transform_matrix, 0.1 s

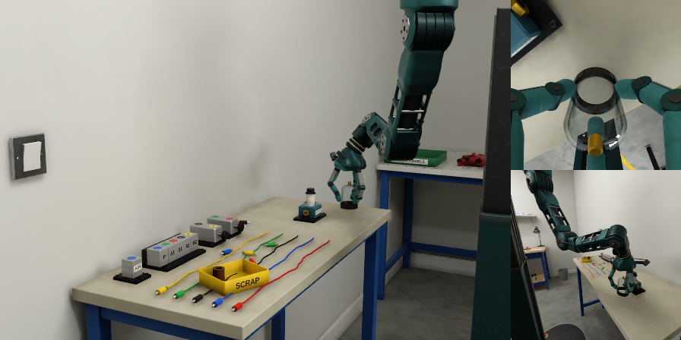R 336 -370 71, 0 0 -100, -94 -35 1, 44, tips 0 -31 151, 26 15 151, -26 15 151. Base. Camera -99 1541 519, 36 -91 -18, -93 -37 0
matrix: 0.348 -0.938 -0.004 0.336 -0.938 -0.348 -0.004 -0.370 0.003 0.006 -1.000 0.071; gripper: 0.044; thumb: 0.000 -0.031 0.151; index: 0.026 0.015 0.151; middle: -0.026 0.015 0.151
base: 0.000 0.000 0.000

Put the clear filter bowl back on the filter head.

matrix: 0.467 -0.884 -0.004 0.341 -0.884 -0.467 0.004 -0.368 -0.005 0.001 -1.000 0.116; gripper: 0.029; thumb: 0.000 -0.015 0.145; index: 0.005 0.003 0.141; middle: -0.004 0.002 0.141
